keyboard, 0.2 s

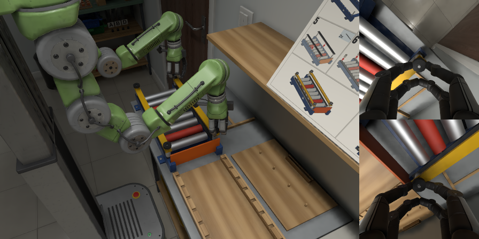R 117 689 680, 13 99 1, 25 -4 97, 21, tips 18 -18 146, 18 19 146, -18 6 141, -18 -4 141. L -36 690 1047, 7 100 -3, 43 0 90, 21, tips 20 18 145, 18 -19 146, -18 -5 141, -18 5 141. Base. Camera 799, -3 68 73, 100 5 0

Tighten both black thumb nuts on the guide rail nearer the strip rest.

R> a1 s3 i1 e11 x15 thumb 0 -3 2 index 0 3 2 middle 0 3 2 ring 0 -3 2 L> a2 s3 e11 x15 thumb 0 2 2 index 0 -2 2 middle 0 -2 2 ring 0 2 2
